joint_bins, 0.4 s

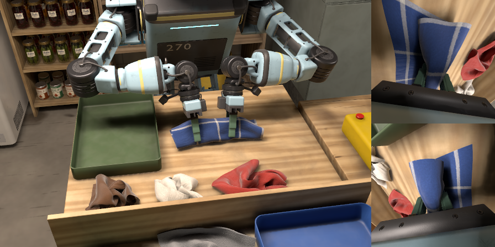R joints 109 26 -88 117 53 -87 0, 500 -46 25, 46 9 -88, -89 1 -46, 29. L joints 102 30 -79 119 51 -91 -6, 498 65 26, 44 -11 -89, 89 1 45, 28. Torso joints 368. Base. Camera 1441 -201 832, -78 10 -62, 14 99 -1

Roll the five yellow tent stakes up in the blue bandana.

125 127 108 150 60 119 152 57 126 133 104 153 60 129 150 54 128 128 128 128
